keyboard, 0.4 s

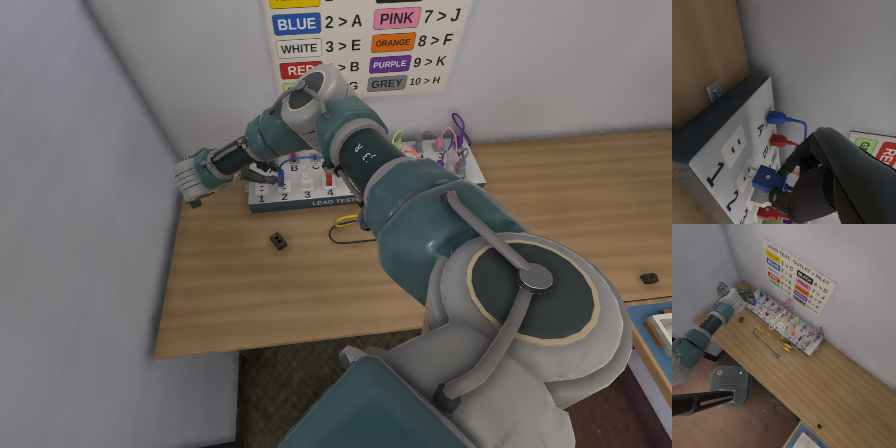R -146 597 528, 77 63 13, -13 -3 99, 5, tips 15 32 125, 15 60 126, 6 45 63, -10 43 56, -22 42 51. Base. Head -45 57. Camera 696, 0 84 54, 100 0 0

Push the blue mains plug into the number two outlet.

> d7 r1 w1 x5
